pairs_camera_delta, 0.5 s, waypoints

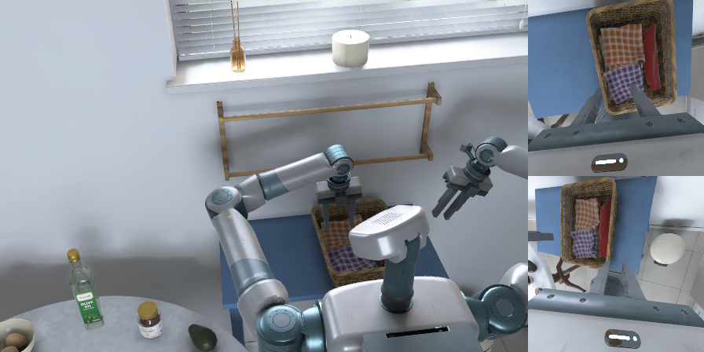R 538 114 1762, -34 70 63, 94 22 26, 29. L 232 144 1803, 9 72 69, 99 -14 1, 65. Base. Camera 1364, -5 -81 -58

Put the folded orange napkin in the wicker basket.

R: position x=+1 y=+0 z=-4 rotation rx=+0.0 ry=+0.4 rz=-0.6 grip=+6 | L: position x=-10 y=-5 z=-10 rotation rx=+0.7 ry=+0.2 rz=-0.4 grip=+5 | base forward=+0 left=+0 turn_left=+0.0
